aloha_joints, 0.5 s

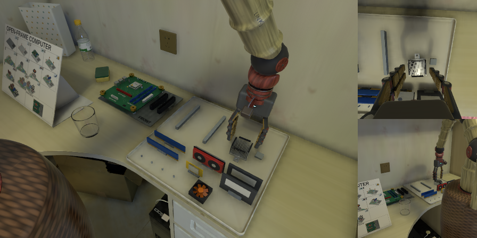R joints 45 43 30 68 0 39 -31, 512 -471 858, 0 1 -100, -24 -97 -1, 72. Torso joints 313. Base. Camera -2 -407 1379, 70 21 -68, 29 -96 0
[0.777, 0.745, 0.530, 1.187, 0.005, 0.683, -0.537, 0.55, 0.313, 0.000, 0.000, 0.000]

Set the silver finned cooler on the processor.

[0.776, 0.786, 0.537, 1.164, 0.006, 0.659, -0.528, 0.55, 0.313, 0.000, 0.000, 0.000]
